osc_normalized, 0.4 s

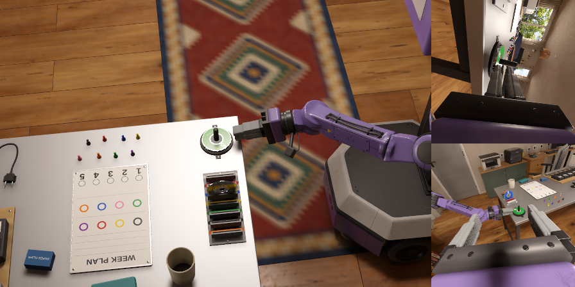R 479 -71 297, 29 92 -26, 96 -29 4, 94. L 598 207 35, 98 -4 -22, 22 -3 98, 12. Camera 693 1364 1602, -2 -58 -81, -100 9 -4

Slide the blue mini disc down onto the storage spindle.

[0.000, 0.000, 0.000, 0.000, 0.000, 0.000, -1.00, -0.070, 0.188, 0.071, 0.394, 0.078, -0.168, 0.75]
